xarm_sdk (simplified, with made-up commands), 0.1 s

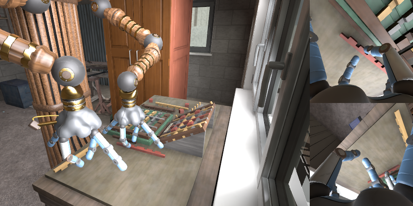R 470 -517 144, 0 0 -100, 7 100 0, 16, tips 0 -18 179, 146 0 158, 0 18 179, -146 0 157. L 505 -260 52, 0 -1 -100, 8 100 -1, 25, tips 0 23 179, 146 0 158, 0 -22 179, -146 0 158. Base. Camera 845 -893 531, -31 87 -38, 94 33 -1
right.set_servo_cartesian([470.5, -517.4, 144.1, -179.8, -0.2, 176.1])
right.set_gripper_position(69)
right.move_thumb(0.0, -17.6, 179.2)
right.move_index(145.9, -0.2, 157.6)
right.move_middle(-0.5, 17.9, 179.0)
right.move_ring(-146.4, -0.4, 157.2)
left.set_servo_cartesian([505.1, -260.3, 51.7, -179.7, -0.1, 175.3])
left.set_gripper_position(109)
left.move_thumb(0.0, 22.6, 178.9)
left.move_index(145.8, 0.1, 157.8)
left.move_middle(0.2, -22.2, 178.8)
left.move_ring(-146.0, 0.1, 157.5)
base.move(0.0, 0.0, 0.0)

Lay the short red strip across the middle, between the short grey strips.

right.set_servo_cartesian([470.4, -517.8, 143.9, -179.8, -0.2, 176.1])
right.move_thumb(0.0, -17.5, 179.1)
right.move_index(146.3, -0.2, 157.9)
right.move_middle(-0.5, 17.6, 178.9)
right.move_ring(-146.7, -0.4, 157.4)
left.set_servo_cartesian([503.7, -257.8, 42.8, -179.8, -0.1, 175.3])
left.set_gripper_position(110)
left.move_thumb(0.0, 22.7, 178.9)
left.move_index(145.7, 0.1, 157.9)
left.move_middle(0.2, -22.3, 178.8)
left.move_ring(-146.1, 0.0, 157.4)
